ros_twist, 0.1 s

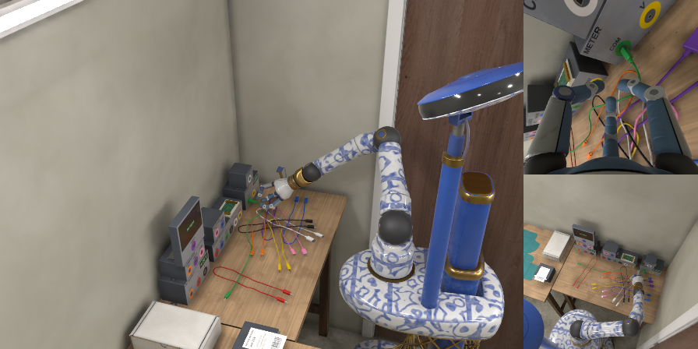R 579 -304 906, 81 7 -58, -58 -5 -81, 23, tips 0 -19 146, 17 10 147, -17 10 147. Base. Camera 140 1453 2189, 20 -82 -54, -98 -21 -4

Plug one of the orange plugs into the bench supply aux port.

twist: {linear: {x: -0.004, y: 0.162, z: 0.031}, angular: {x: -0.21, y: 0.69, z: 0.79}}
gripper: {position: 0.022}
thumb: {thumb_x: 0.000, thumb_y: 0.000, thumb_z: 0.000}
index: {index_x: 0.000, index_y: 0.000, index_z: 0.000}
middle: {middle_x: 0.000, middle_y: 0.000, middle_z: 0.000}
cmd_vel: {linear: {x: 0.000, y: 0.000}, angular: {z: 0.00}}
